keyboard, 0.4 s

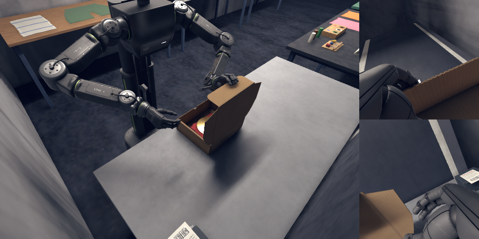R -7 559 555, 90 34 28, 30 0 -96, 30, tips 13 18 105, 20 61 105, 5 61 106, -8 34 55, -18 32 50. L 217 514 685, 30 4 -95, -3 100 3, 49, tips 13 -11 104, 17 -72 105, 4 -72 105, -9 -72 101, -23 -73 91. Base. Camera 796, 1 71 70, 100 -1 0

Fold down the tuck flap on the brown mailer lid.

R> x1 L> x3 index 0 3 0 middle 0 1 0 ring -1 3 2 little -1 1 0
